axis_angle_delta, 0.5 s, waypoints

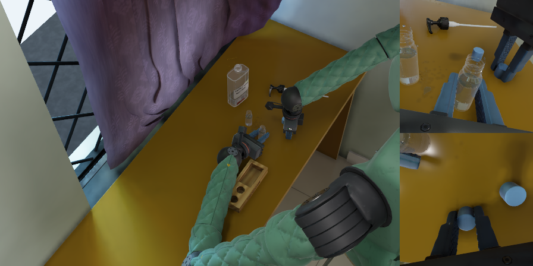R 639 -176 15, 0 0 -100, 71 -71 0, 22. L 689 -89 32, 22 -92 -31, -97 -23 0, 24. Base. Camera -254 763 1860, 49 -30 -82, -58 -81 -5

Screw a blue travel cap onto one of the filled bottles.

right position: 0.2 0.4 5.5; gripper: 0.0
left position: 0.0 0.0 -0.1; gripper: 0.0
base: 0.0 0.0 0.0
